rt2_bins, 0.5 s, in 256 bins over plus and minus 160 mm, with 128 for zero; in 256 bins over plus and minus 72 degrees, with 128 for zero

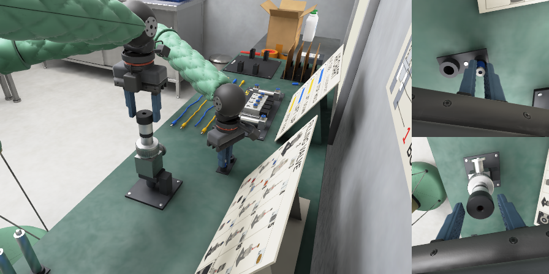R 710 -56 1025, 0 0 -100, 96 -28 0, 54. L 917 35 819, 0 0 -100, -71 -71 0, 14. Camera 871 -671 1378, -1 83 -56, 100 4 3

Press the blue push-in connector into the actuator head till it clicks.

0 143 119 153 128 128 128 131 125 128 151 128 128 128 255
